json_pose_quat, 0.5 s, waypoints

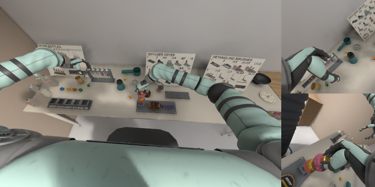R 399 22 230, 0 0 -100, -22 97 0, 17, tips 15 22 104, 20 50 106, 4 53 105. L 471 378 337, -1 -19 -98, -99 11 -1, 61, tips 13 -3 105, 18 -76 105, 3 -76 105. Base. Camera 62 6 772, 52 3 -85, 7 -100 0
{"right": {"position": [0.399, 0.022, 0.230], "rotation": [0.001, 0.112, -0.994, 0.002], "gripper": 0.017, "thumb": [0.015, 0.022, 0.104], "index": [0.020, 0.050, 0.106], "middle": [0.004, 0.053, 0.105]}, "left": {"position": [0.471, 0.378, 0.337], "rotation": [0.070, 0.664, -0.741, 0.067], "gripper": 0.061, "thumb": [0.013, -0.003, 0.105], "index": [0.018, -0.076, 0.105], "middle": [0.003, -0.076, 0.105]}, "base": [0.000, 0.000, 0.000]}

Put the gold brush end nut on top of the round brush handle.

{"right": {"position": [0.398, 0.023, 0.229], "rotation": [-0.002, -0.382, -0.924, 0.000], "gripper": 0.002, "thumb": [0.016, 0.044, 0.098], "index": [0.018, 0.039, 0.101], "middle": [0.004, 0.044, 0.101]}, "left": {"position": [0.471, 0.379, 0.337], "rotation": [0.069, 0.664, -0.741, 0.067], "middle": [0.003, -0.075, 0.105]}}
